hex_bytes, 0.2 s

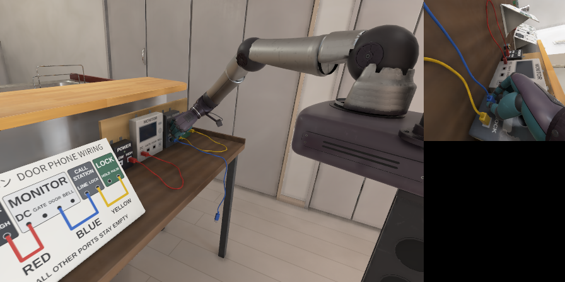R -137 384 1005, -55 80 26, -43 0 -90, 1, tips 18 36 124, 16 60 126, 7 45 63, -10 43 56, -22 41 51. Camera 1127, 3 36 93, 100 -7 0

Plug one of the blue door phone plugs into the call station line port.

83080D7E4800800800FFF800800800800800800800800800800800800800800800
